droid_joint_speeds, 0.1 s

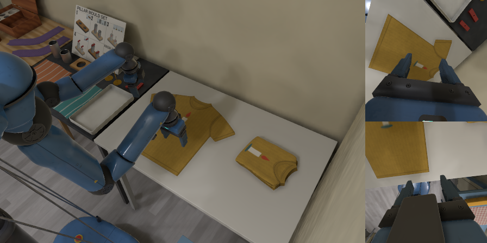R joints 19 7 115 2 -115 -14, 459 -339 227, 14 -1 -99, -8 -100 0, 71. L joints -29 41 64 -7 -97 -44, 629 -53 239, 18 5 -98, 93 31 18, 71. Torso joints 802. Base. Camera -117 -753 1129, 55 36 -75, 48 -88 -6

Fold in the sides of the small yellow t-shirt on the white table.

[-0.03, 0.01, 0.05, 0.02, -0.02, 0.08, 0.29, -0.01, 0.14, -0.24, 0.04, 0.23, -0.63, 0.29, 0.000, 0.000, 0.000, 0.00]
